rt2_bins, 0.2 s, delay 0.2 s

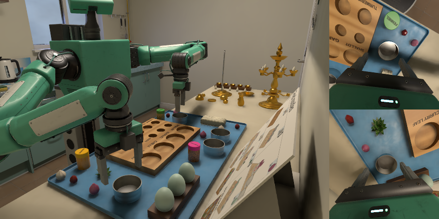R 566 -414 78, -1 0 -100, 25 97 0, 92. L 470 109 91, 0 0 -100, -23 97 0, 92. Camera 908 -773 401, -49 82 -32, 86 51 -1

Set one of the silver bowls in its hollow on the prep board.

0 129 129 127 128 128 128 42 126 130 125 128 128 130 42
